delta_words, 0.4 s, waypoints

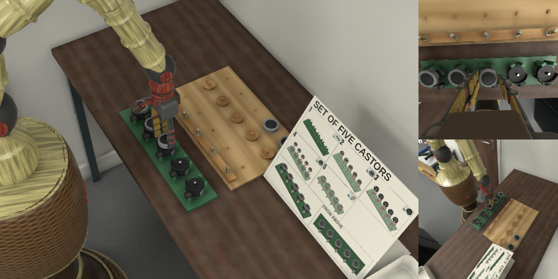R -136 1408 1183, -1 100 0, 52 0 -85, 48. Base. Camera 1491, 0 77 64, 100 1 0

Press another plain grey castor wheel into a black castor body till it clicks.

R left 1 down 7 near 1 tipaway 0 close 9 B500500500
